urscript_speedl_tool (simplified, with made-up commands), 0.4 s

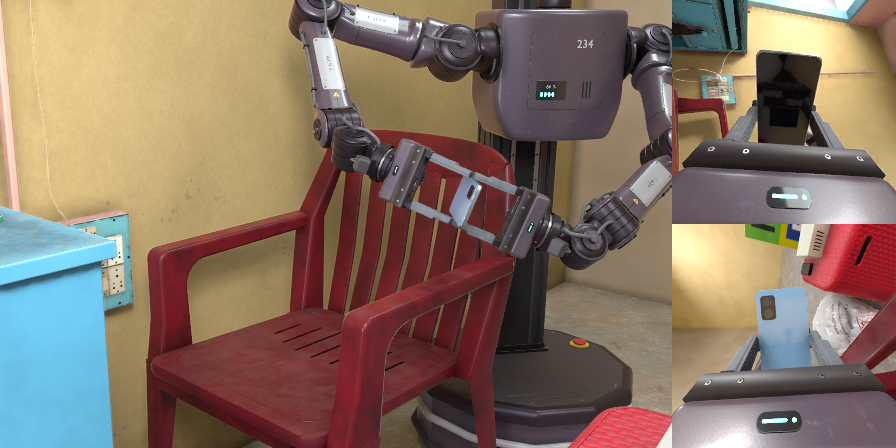R 202 279 1330, 83 30 -47, -36 93 -4, 74. L 228 290 1330, -93 -37 5, 37 -93 4, 75. Camera 1056, 0 24 97, 100 0 0

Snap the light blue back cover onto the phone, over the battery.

right: speedl(in_tool([0.000, 0.000, 0.000, 0.00, 0.00, 0.00]), a=5)
right: rq_move(52)
left: speedl(in_tool([0.000, 0.000, 0.000, 0.00, 0.00, 0.00]), a=5)
left: rq_move(104)
